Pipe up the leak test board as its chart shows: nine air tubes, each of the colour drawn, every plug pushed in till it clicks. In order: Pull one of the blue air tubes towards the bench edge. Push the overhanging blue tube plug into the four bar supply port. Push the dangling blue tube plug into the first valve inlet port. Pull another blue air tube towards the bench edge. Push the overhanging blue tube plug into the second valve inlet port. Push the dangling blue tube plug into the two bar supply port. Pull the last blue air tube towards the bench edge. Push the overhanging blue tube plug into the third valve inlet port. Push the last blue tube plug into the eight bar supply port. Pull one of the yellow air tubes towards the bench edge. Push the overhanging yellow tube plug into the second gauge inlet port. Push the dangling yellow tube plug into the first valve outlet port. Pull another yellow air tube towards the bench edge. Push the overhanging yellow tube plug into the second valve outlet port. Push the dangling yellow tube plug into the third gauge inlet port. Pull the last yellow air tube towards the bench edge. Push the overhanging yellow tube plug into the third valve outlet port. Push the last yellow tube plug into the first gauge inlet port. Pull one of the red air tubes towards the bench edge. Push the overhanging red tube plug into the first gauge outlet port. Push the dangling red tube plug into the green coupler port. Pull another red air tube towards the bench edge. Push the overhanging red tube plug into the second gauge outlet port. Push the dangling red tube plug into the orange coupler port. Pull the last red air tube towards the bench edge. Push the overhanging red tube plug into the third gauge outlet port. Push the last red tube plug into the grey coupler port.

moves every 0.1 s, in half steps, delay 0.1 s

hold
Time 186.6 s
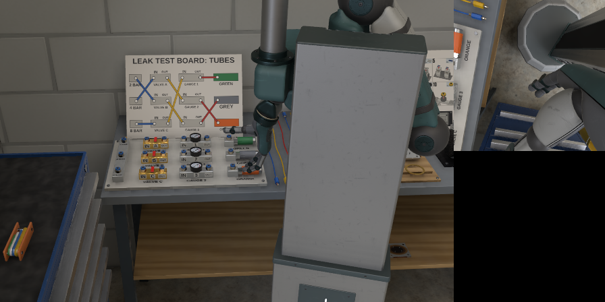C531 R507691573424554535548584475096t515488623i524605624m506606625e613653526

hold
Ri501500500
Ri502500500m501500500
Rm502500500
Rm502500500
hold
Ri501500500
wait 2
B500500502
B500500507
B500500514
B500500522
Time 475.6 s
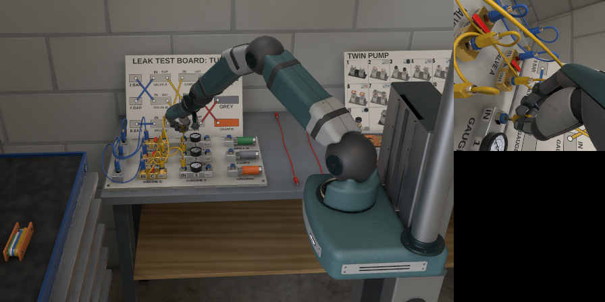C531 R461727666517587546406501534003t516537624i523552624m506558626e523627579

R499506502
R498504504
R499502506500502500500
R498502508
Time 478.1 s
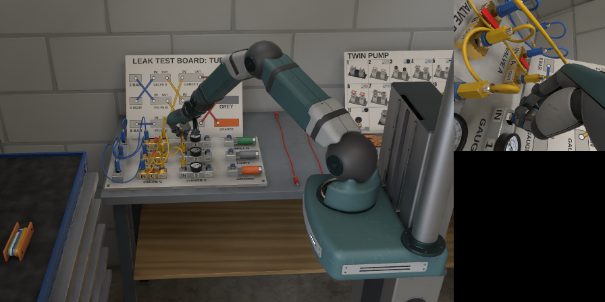C531 R462732666517587545406500535000t517540623i524551625m505559626e523630580

hold
R499502502500500500500
hold
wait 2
R500500500
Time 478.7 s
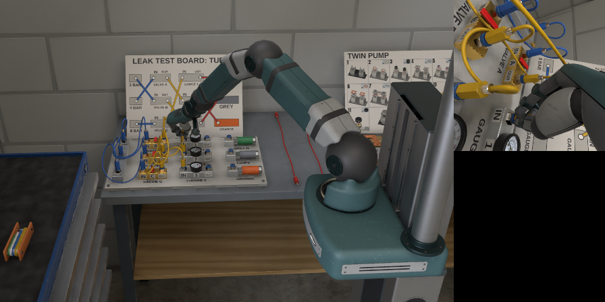C531 R462732666517587545406500535000t517540624i524551625m505559626e523630580

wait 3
Rt501524489i497490495
Rt500512496i498495498m500492497
Rt500499500i500501500m500501500
Rt500498500i500503500m500502500
Rt500496500i501505500m500504500
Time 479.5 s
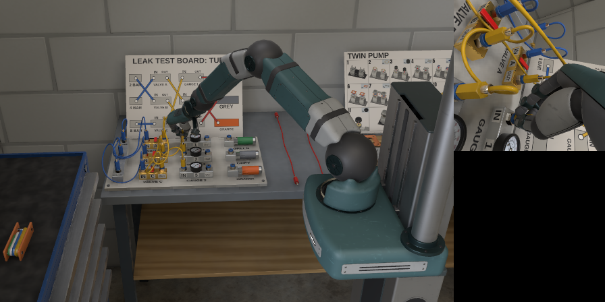C531 R462731666517588545406500535001t517539624i523551625m505559627e523629580

Rt499493500i501511500m500506499
Rt499492500m501505498
Rt499495500i500506501m501500499
hold
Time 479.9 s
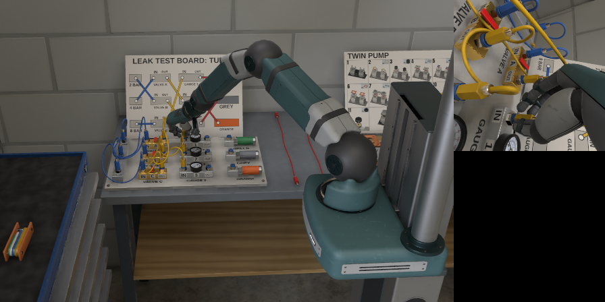C531 R462732666517588545406500535015t516533624i524560624m505565626e523630580

hold
hold
R500494496498500499500t499496501i500505500m501504500
R499486490
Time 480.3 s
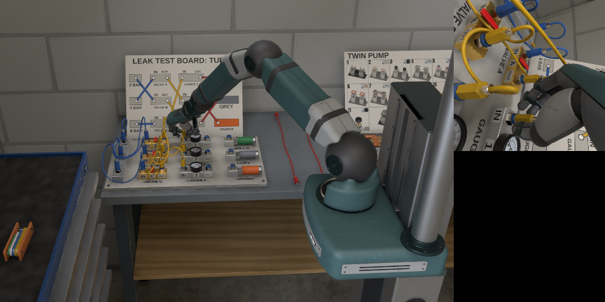C531 R462732666517588545406500535017t516530624i524562625m506563626e523630580

R497468485500498500500
R494454483t500498500
R492440482502498501500
R493432480500498500500
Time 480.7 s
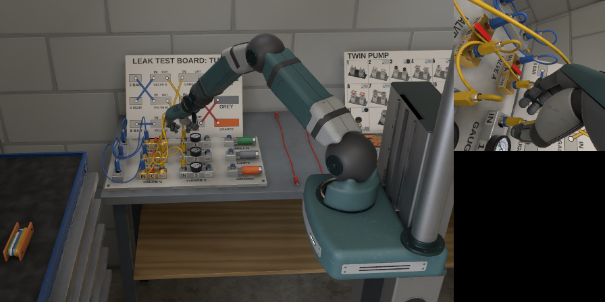C531 R461723663516588546406500534026t515526625i524567625m507567626e524622576

R503418474495500497500
R516410468487504495500m499500500
R534420464477510492500
R547444464469516490500
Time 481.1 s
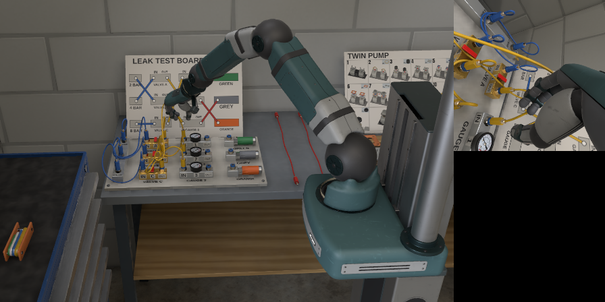C531 R464707656520591538407505536026t515526625i524567625m506566625e528611570

R554464468467520489500m500501500
R558476470467520486500
R561480472467522486500
R561484472467522486500
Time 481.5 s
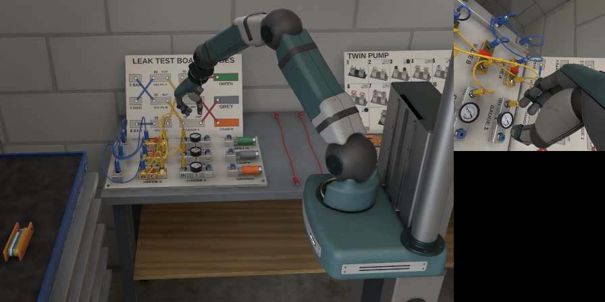C531 R476701649531594513414522545026t515526625i524567625m506567626e533606568

R560484474468522487500
R560484474469524485500
R560484474469524485500
R560486474469524485500
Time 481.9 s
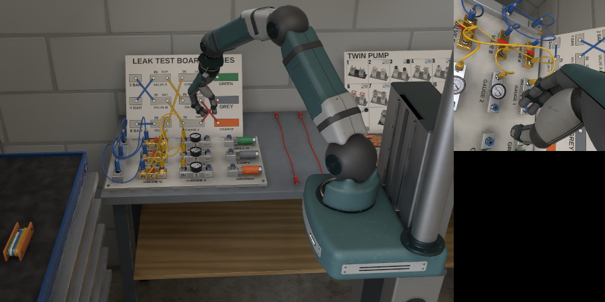C531 R488698642539591488424540552026t515526625i524567625m506567626e536604568

R559486476470524484500
R556486476472524485500
R546490479475520486500
R534492484482514490500
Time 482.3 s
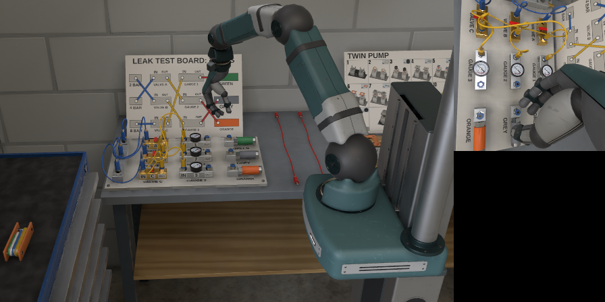C531 R498695637544584467436555554026t515526625i524567625m506567626e538604570

R518496492489508494500
hold
hold
hold
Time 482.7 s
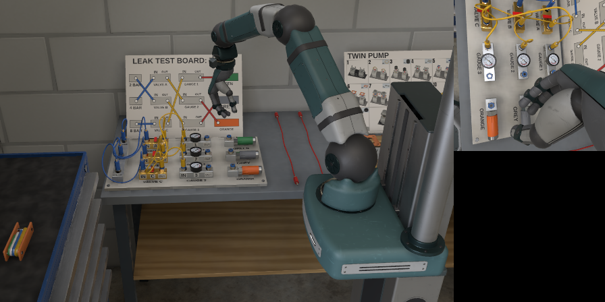C531 R501694635545580460441560553026t515526625i524567625m506567626e539605571

B497500500
B487500500
B473500500
B459500500
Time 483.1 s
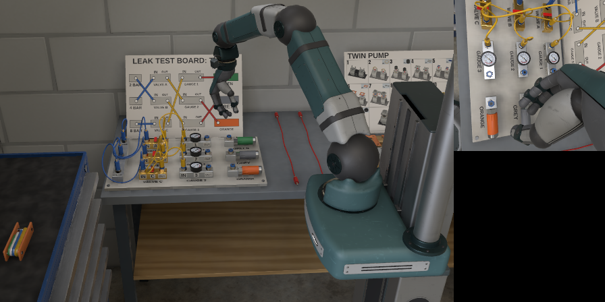C531 R504694635545580460441561553026t515526625i524567625m506567626e541605571

B448500500
B440500501
B436500501
B435500501
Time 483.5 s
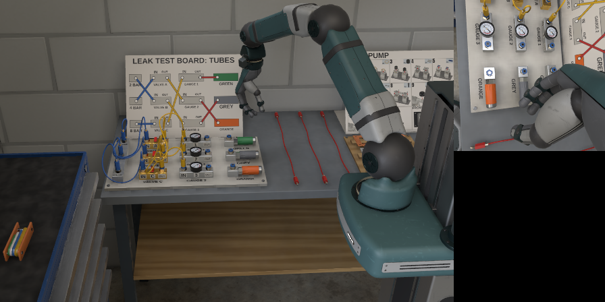C531 R529694637545580460441560553026t515526625i524567625m506567626e567605573

B438500501
B445500501
B456500500
B469500500
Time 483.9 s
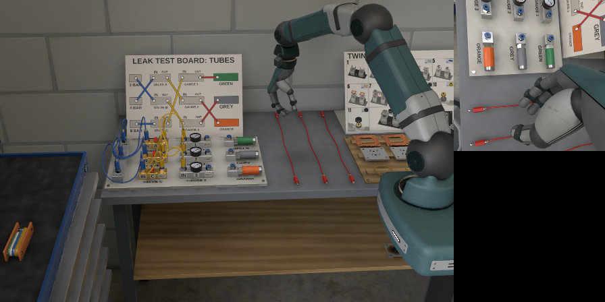C531 R552694638545580460440560553026t515526625i524567625m506567626e590605574

B483500500
hold
hold
hold
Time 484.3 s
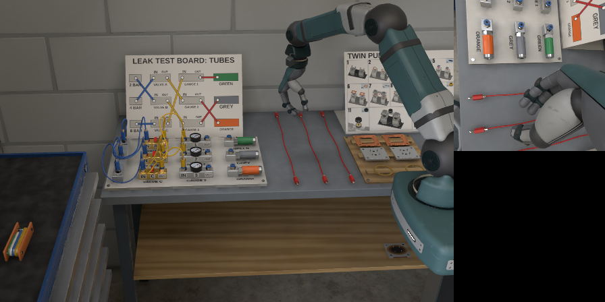C531 R556694639545580460440560553026t515526625i524567625m506567626e594605575

hold
R502502501
R500522500
R500546500
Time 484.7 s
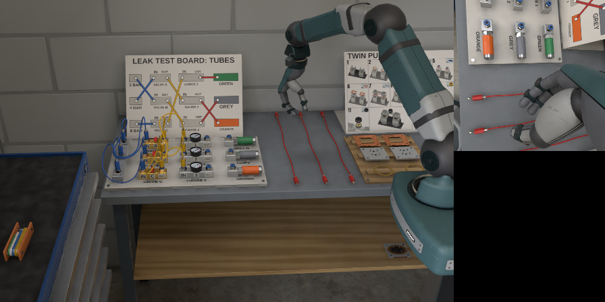C531 R556696639545580460440560553026t515526625i524567625m506567626e594605575

R501578498
R503600499
R503612499
R503614499
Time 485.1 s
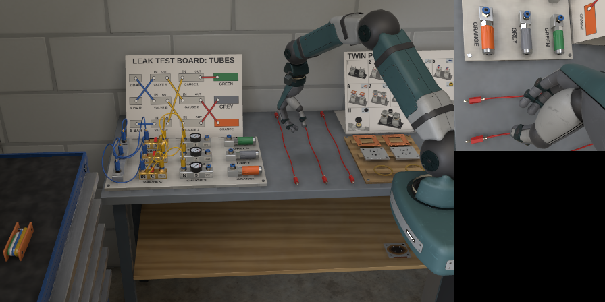C531 R556711638545579459441561553026t515526625i524567625m506567626e592610578

R503612499
R503606499
R503586499
R501562498
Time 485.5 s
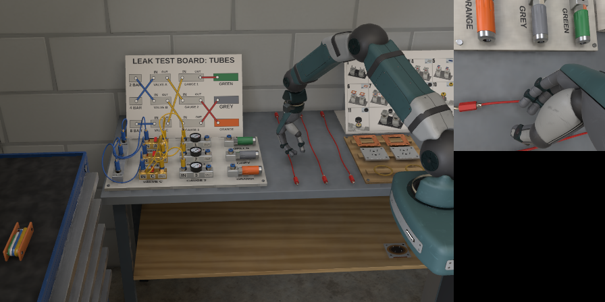C531 R557736638545579459441561553026t515526625i524567625m506567626e588623586

R500542500
R499532497
R502518485502500501500
R502506467
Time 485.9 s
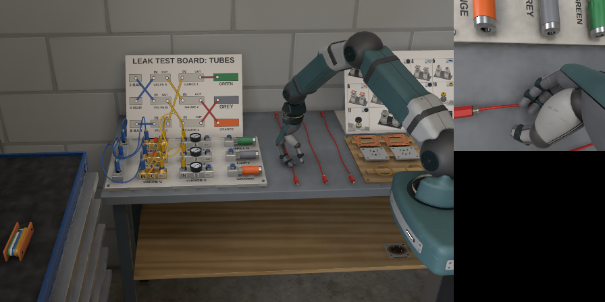C531 R557742638545580460440560553025t515526625i524566625m506566625e587626587

R507504447i500501500
R505504437i500502500
R505502432
R506502430m501502501
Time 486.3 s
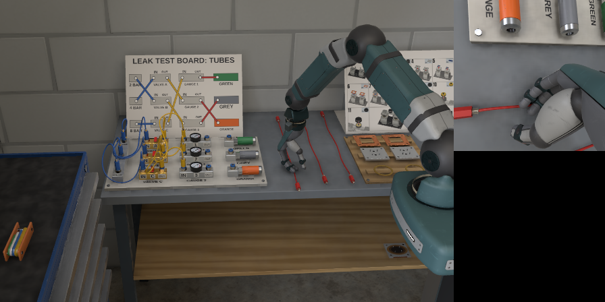C531 R558742627544581461440559554025t515526625i524566625m506566625e586619583

R506504430i500502501
R505504432m501502501
R506502439i500503501m501502500
R505500450
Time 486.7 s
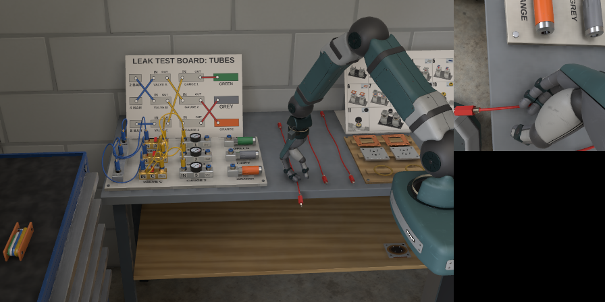C531 R558742616544581461440559554025t515526625i524566625m506567625e586614579

R503486470m501502500
R502468485498498499500i500503501
R498454492504494502500i500501500
R495452488509486505500i500499500m499499500
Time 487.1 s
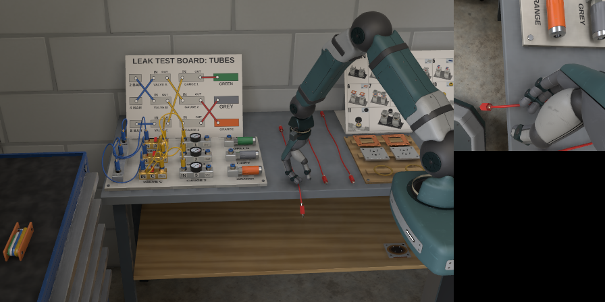C531 R559738610545581461439559553028t515526625i524569626m507569625e586610575

R490468481513480509500
R488486477517476511500
R486500476520472513500
R488504477521472512500
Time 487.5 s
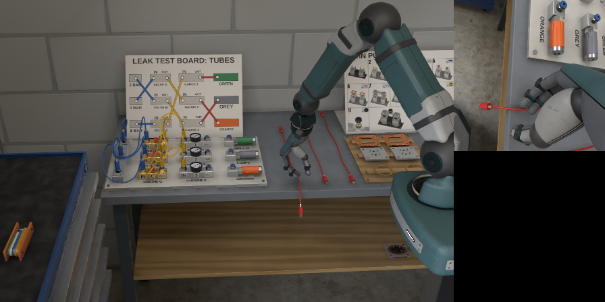C531 R557733607544587476428549549027t515526625i524568626m506568625e589602568

R487504474521472512500
R487504474523472513500
R487504474523472513500
R487504474524474511500
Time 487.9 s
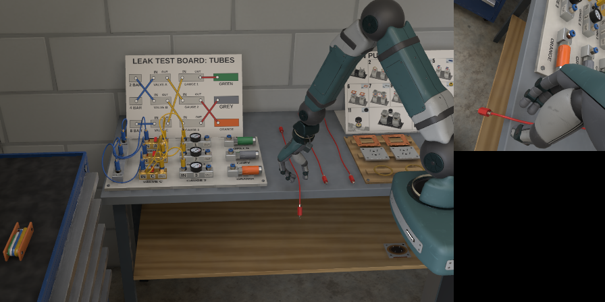C531 R554734603537593502414534539027t515526625i524568626m506568625e589598562

R487504474522474510500
R488506475522476510500
R490506481518480508500
R492504486513486505500
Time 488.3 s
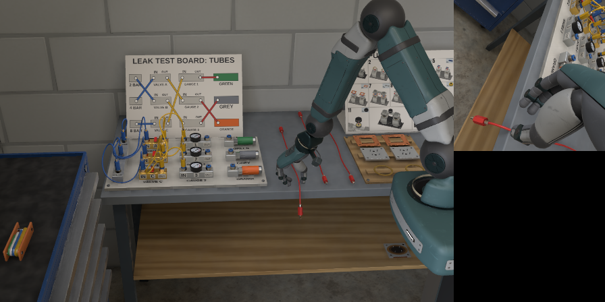C531 R552735599530593520407523529027t515526625i524568626m506568625e588597560

R495502493507492504500
hold
R501500498500500500500
R500500500
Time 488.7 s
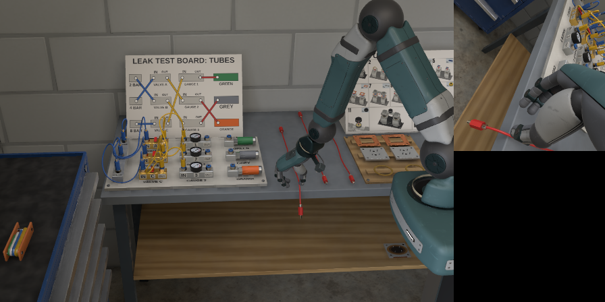C531 R551735598527593526405520525027t515526625i524568626m506568625e587597559

hold
hold
R505520491
R510544485
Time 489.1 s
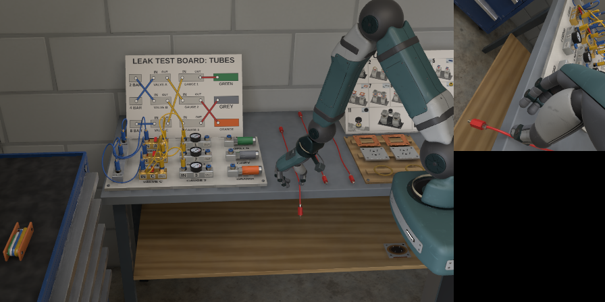C531 R551736598527593526405520525027t515526625i524568626m506568625e586598559

R516568479
R519580483
R520576493500502500500
R518562505500504500500
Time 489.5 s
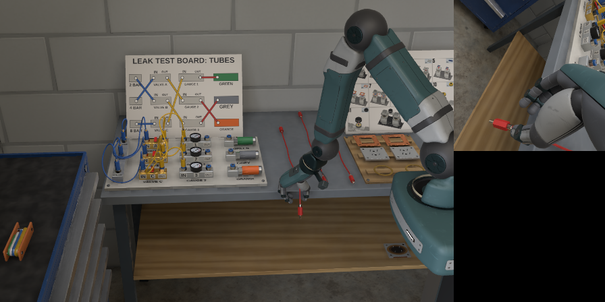C531 R555751595527593525406521525027t515526625i524568626m506568625e579608567

R515548510500506500500
R513538509
R506522506
hold
